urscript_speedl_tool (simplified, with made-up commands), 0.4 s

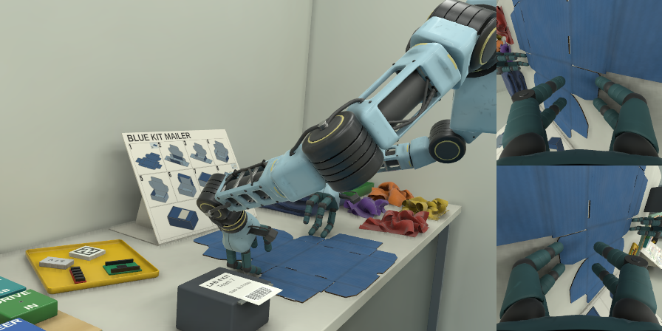R 208 359 1342, -37 71 -60, -37 -70 -61, 42, tips 19 -30 131, 19 28 131, -19 28 131, -19 -30 131. L 38 359 1065, 37 71 59, -38 70 -61, 41, tips 19 30 131, 19 -27 131, -19 -28 131, -19 30 131. Base. Camera 392, 1 15 99, 100 -6 0

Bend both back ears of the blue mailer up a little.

right: speedl(in_tool([-0.001, 0.026, -0.023, 0.00, 0.00, 0.00]), a=5)
right: rq_move(156)
right: set_thumb([0.000, 0.000, 0.000])
right: set_index([0.000, 0.000, 0.000])
right: set_middle([0.000, 0.000, 0.000])
right: set_ring([0.000, 0.004, 0.000])
left: speedl(in_tool([-0.002, -0.026, -0.023, 0.00, 0.00, 0.00]), a=5)
left: rq_move(156)
left: set_thumb([0.000, -0.003, 0.000])
left: set_index([0.000, 0.000, 0.000])
left: set_middle([0.000, 0.000, 0.000])
left: set_ring([0.000, -0.003, 0.001])
set_base([0.000, 0.000, 0.000])
